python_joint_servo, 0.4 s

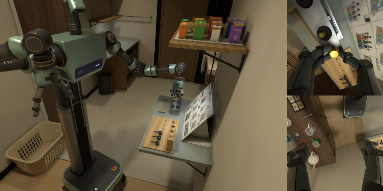R joints 27 99 126 -67 106 127, 331 -395 490, 0 0 -100, 0 100 0, 126, tips 0 -75 146, 12 74 147, -12 74 147. L joints 29 29 75 26 -106 158, 541 448 165, 0 0 -100, 97 -26 0, 14, tips 0 16 144, 12 -15 146, -12 -15 146. Torso joints 837. Base. Camera 916 -744 882, -42 75 -51, 87 50 3
right.servo_j([0.467, 1.734, 2.199, -1.162, 1.853, 2.219])
right.gripper.move(0.126)
right.move_thumb(0.000, -0.075, 0.146)
right.move_index(0.012, 0.074, 0.147)
right.move_middle(-0.012, 0.074, 0.147)
left.servo_j([0.514, 0.511, 1.314, 0.459, -1.857, 2.752])
left.gripper.move(0.014)
left.move_thumb(0.000, 0.016, 0.144)
left.move_index(0.012, -0.015, 0.146)
left.move_middle(-0.012, -0.015, 0.146)
torso.move(0.837)
base.move(0.000, 0.000, 0.000)

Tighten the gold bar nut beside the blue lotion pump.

right.servo_j([0.456, 1.751, 2.198, -1.156, 1.837, 2.212])
left.servo_j([0.509, 0.507, 1.316, 0.454, -1.853, 1.920])
left.gripper.move(0.000)
left.move_thumb(0.000, 0.003, 0.139)
left.move_index(0.012, -0.005, 0.142)
left.move_middle(-0.012, -0.005, 0.142)
